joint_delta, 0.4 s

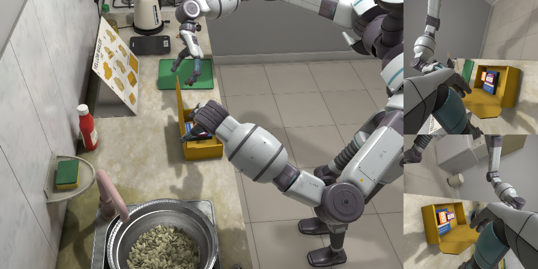R joints 107 51 -90 85 133 -60 -114, 793 -178 1126, 50 34 -80, -54 84 1, 91, tips 22 2 153, 30 114 155, 6 114 155. L joints 78 42 -48 93 97 -69 -88, 783 120 1110, 54 -25 -80, 41 91 -1, 92, tips 22 -2 153, 30 -115 155, 6 -115 154. Torso joints 515. Base. Camera 842 1146 2112, -7 -70 -71, -100 9 1

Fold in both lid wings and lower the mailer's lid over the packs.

R482472494467502511480493t500505500i500498500m500495500 L493482493475490508484493t500496500i500504500m500505500 T501
